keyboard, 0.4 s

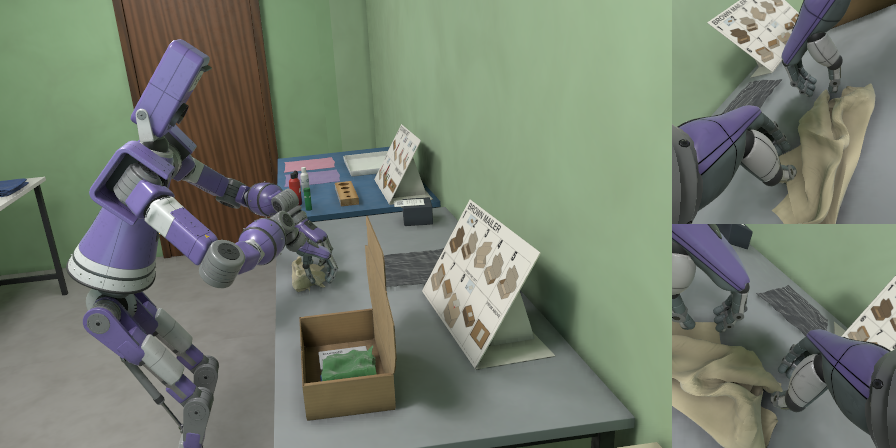R -118 750 1683, 1 100 0, 97 -1 23, 30, tips 15 24 124, 21 69 125, 4 69 126, -13 70 122. L -136 751 1826, 1 100 0, -87 1 50, 24, tips 15 -28 124, 21 -66 125, 4 -66 125, -12 -67 121. Base. Camera 779, -3 33 95, 100 9 0

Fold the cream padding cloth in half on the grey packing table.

R> d1 f11 L> f11
